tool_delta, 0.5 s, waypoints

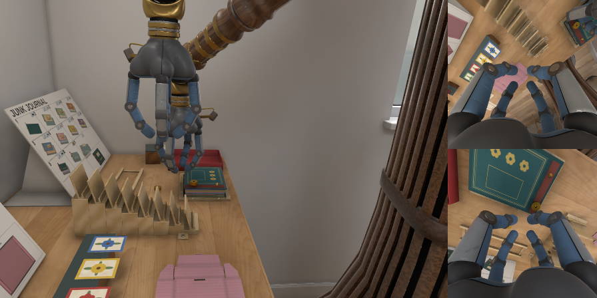R -114 334 868, 0 100 1, -28 1 -96, 35, tips 0 -28 179, 28 0 179, 0 28 178, -28 0 178. L -115 165 624, 0 100 0, -12 0 99, 36, tips 0 28 179, 28 0 179, 0 -28 178, -27 0 179. Base. Camera 434, 2 30 95, 100 -6 0

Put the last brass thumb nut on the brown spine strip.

R453500501500500392501t500500500i500500500m499500499r500500500 L500500500500500500501t500500500i500500499m500500500r500500500
